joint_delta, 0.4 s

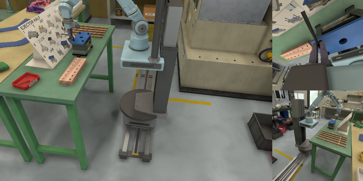R joints -17 31 -2 101 -12 55 18, 551 136 975, 1 1 -100, -34 -94 -2, 6. Torso joints 514. Base. Camera 17 1475 1597, 2 -78 -63, -100 -7 4

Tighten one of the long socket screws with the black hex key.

R490500481506514494556494 B500500500
